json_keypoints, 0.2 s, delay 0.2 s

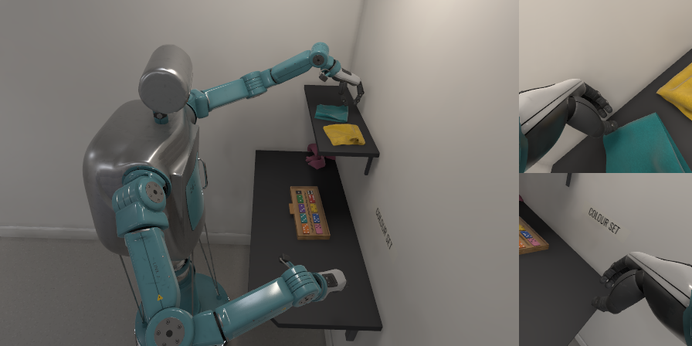R 541 -284 163, 4 29 -96, 94 31 13, 30, tips 15 24 125, 21 69 125, 4 69 125. L 685 347 433, 21 1 -98, -98 0 -21, 18, tips 15 -30 124, 21 -63 125, 4 -63 125. Base. Camera 345 -793 961, 0 79 -61, 100 2 3
{"right": {"points": [536.4, -319.1, 277.5, 517.2, -292.2, 159.4, 564.7, -276.7, 166.0], "thumb": [15.2, 24.0, 124.6], "index": [21.0, 69.3, 125.3], "middle": [4.0, 69.4, 125.5]}, "left": {"points": [660.7, 346.0, 550.6, 666.9, 346.6, 429.3, 703.9, 346.8, 437.1], "thumb": [15.2, -30.3, 124.5], "index": [20.9, -63.3, 125.3], "middle": [4.2, -63.1, 125.2]}, "base": [0.0, 0.0, 0.000]}

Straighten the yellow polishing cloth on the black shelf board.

{"right": {"points": [536.6, -319.0, 277.4, 517.4, -292.1, 159.3, 564.9, -276.6, 165.9], "thumb": [15.4, 23.9, 124.5], "index": [21.0, 69.4, 125.3], "middle": [4.1, 69.5, 125.5]}, "left": {"points": [657.6, 308.3, 554.0, 644.2, 307.7, 430.1, 710.5, 311.1, 441.2], "thumb": [15.2, -13.3, 124.5], "index": [20.9, -80.4, 125.3], "middle": [4.2, -80.4, 125.2]}, "base": [0.0, -0.1, 0.000]}
